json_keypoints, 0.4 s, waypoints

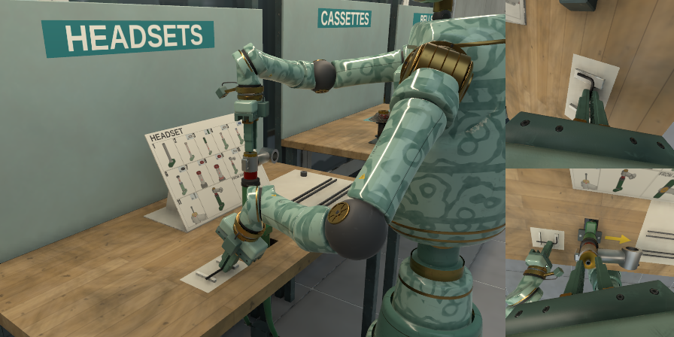R 472 70 1062, -1 1 -100, 8 -100 -1, 21. L 464 256 819, 49 -13 -86, -83 23 -51, 4. Base. Camera 55 1083 1349, 36 -88 -30, -93 -37 -1
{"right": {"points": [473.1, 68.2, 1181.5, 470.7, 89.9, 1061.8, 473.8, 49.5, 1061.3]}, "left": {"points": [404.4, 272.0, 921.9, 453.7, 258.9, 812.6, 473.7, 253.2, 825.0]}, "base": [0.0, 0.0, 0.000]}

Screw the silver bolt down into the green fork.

{"right": {"points": [473.0, 69.0, 1179.9, 456.0, 81.6, 1060.0, 489.5, 58.7, 1059.7]}, "left": {"points": [404.6, 271.7, 920.5, 455.3, 258.4, 812.1, 472.0, 253.6, 822.4]}}
